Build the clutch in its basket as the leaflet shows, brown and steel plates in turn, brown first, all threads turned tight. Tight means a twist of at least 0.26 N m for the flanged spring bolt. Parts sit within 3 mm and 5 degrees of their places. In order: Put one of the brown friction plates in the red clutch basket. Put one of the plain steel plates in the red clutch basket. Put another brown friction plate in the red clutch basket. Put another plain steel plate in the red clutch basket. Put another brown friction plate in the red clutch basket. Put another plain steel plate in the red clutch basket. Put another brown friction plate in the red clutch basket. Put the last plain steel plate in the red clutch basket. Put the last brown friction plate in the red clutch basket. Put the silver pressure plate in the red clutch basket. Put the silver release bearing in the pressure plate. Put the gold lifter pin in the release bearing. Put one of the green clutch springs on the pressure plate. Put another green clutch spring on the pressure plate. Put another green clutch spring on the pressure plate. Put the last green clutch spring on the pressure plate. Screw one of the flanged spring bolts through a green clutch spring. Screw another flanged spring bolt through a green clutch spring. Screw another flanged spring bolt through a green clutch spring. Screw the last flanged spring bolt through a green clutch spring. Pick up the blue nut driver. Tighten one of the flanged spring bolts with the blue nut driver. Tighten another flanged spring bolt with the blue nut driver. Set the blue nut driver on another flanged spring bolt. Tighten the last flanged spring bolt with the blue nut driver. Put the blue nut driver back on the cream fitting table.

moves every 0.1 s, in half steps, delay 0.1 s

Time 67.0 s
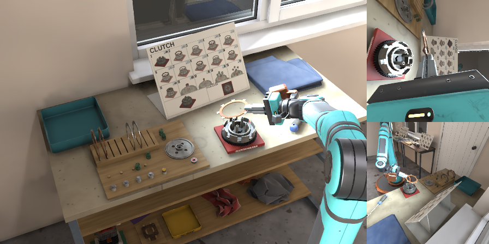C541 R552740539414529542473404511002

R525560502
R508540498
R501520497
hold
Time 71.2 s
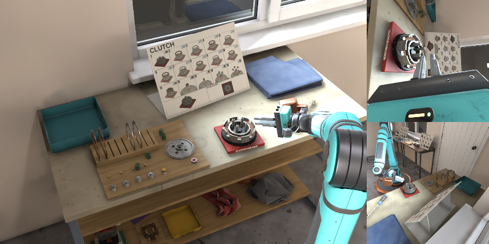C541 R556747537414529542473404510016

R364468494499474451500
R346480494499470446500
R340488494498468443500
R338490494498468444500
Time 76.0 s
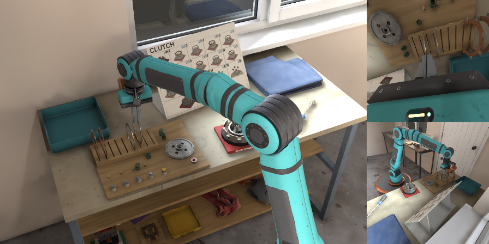C541 R453745535495600499408495462000

R622468508502524542500
R644484510502528550500
R656496509503530554500
R658504508502530555500
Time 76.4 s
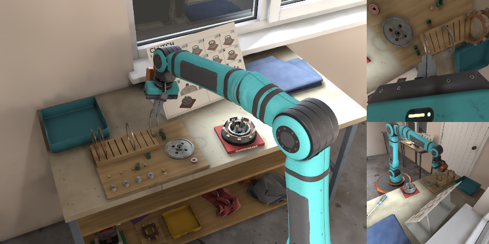C541 R476740536468595503408469476000

R659508509504532557500
R658508507503532558500
R660508505504532558500
R661510505504532557500
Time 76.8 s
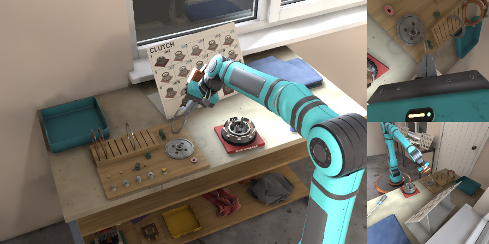C541 R499741538442581511418443489000

R660514506504534559500
R660516504502534558500
R662518503502534560500
R660516503503534562500
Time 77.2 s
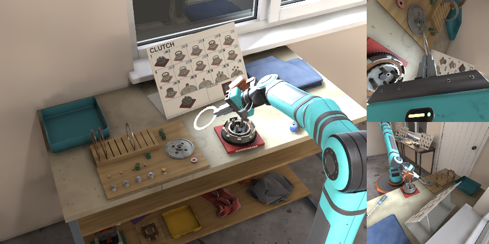C541 R526744539422557525442419502000

R651522504502532560500
R633524503503530554500
R596526503502522538500
R561524501501514525500
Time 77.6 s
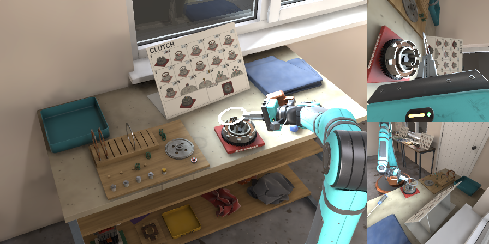C541 R551748540413528541473404509000

R528514500501506513500
R510506498
hold
hold
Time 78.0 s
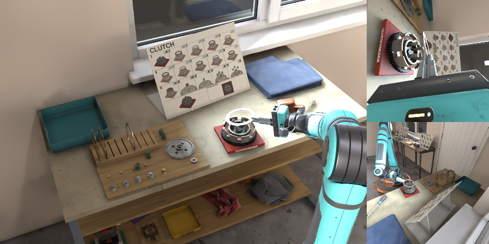C541 R557751540413521545481402510000

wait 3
R495498496
hold
hold
R501496497
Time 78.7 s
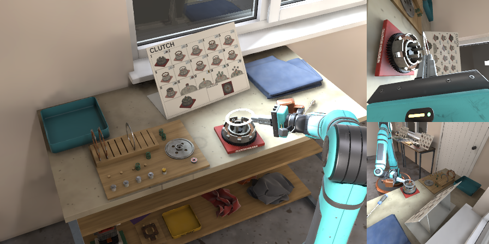C541 R556751540413521545481402510000

R501496497
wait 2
R501504497
R501514497
R501528497
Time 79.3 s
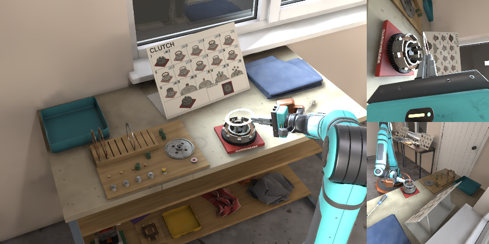C541 R557751540413521545481402510000

R501538497
R501538497
R501534497
R499528498
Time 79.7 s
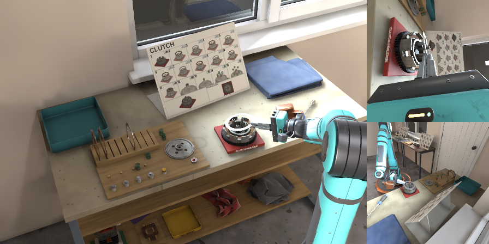C541 R557758540413521545481402510000

R499522498
R499514498
R499508498
R499504498
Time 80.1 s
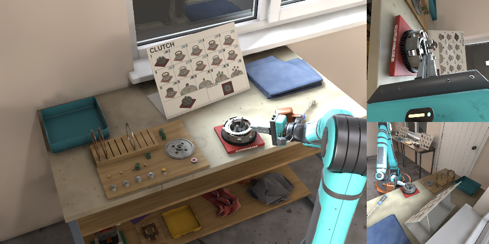C541 R557762540413521545481402510000

hold
hold
hold
R501498497500500500510
R501496497500500500509
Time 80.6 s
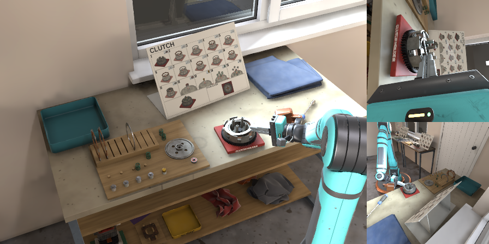C541 R556762540413521545481402510000

hold
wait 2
R501498497
R504496495
R510494493
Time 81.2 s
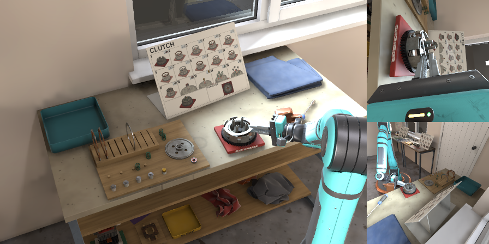C541 R556762540413521545481402510009

R517490489
R522474486
R521456484
R512430484501500497500
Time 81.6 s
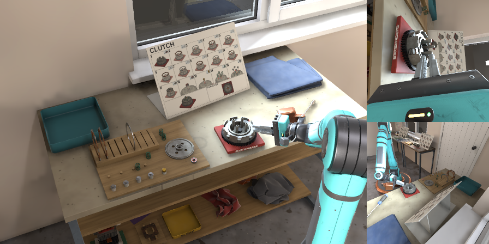C541 R559760538413521545481402510009

R493416486501496493507
R452418487499492485500
R413436487499486474500
R375458482498480466500
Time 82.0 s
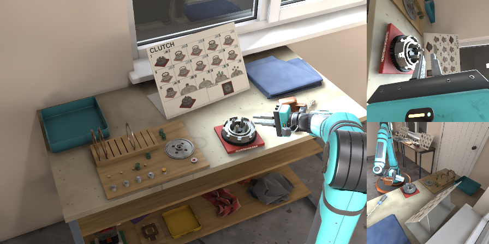C541 R556747536413526542476404510016

R353476482500478460500
R340484479500476456500
R338488478500476453500
R335488477499474454500
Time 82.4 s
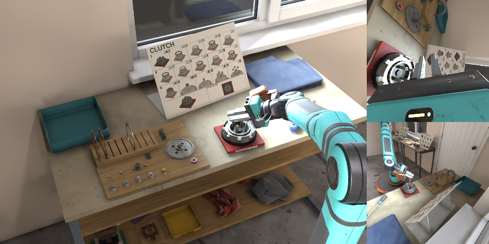C541 R528743533418549530450414505016

R333488477499474454500
R330488480499474454500
R329488480499474452500
R330490480499474452500
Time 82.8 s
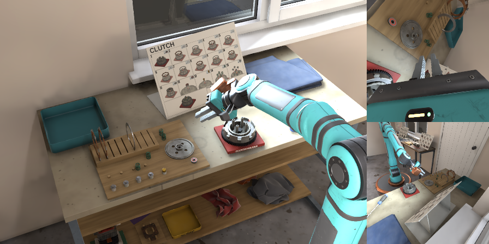C541 R500741530431571518428431497016

R331490478498474454500
R331490479500474454500
R331490480499474454500
R331490479498474453500
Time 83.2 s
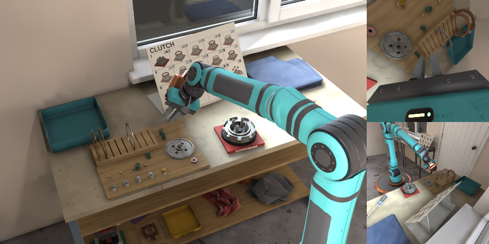C541 R472740527452587508413453485016

R333492479498474455500
R333490478497474454500
R334492480498474454500
R344496481499476458500
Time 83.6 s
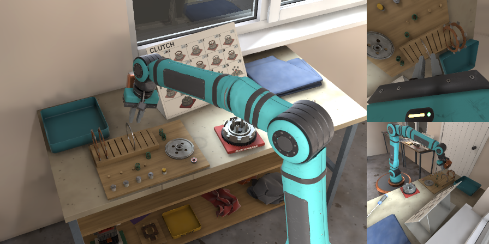C541 R444739524476597502407478472016

R355504481499478462500
R389514486498484470500
R423524489498488478500
R461522495
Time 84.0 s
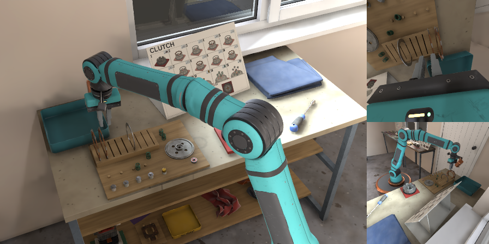C541 R424740521495600500407495462016

R484512496
hold
hold
hold
hold
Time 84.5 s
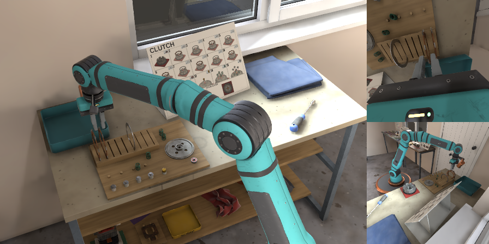C541 R420743521498600499408498461016

hold
R504496502
R506496502
R506496502
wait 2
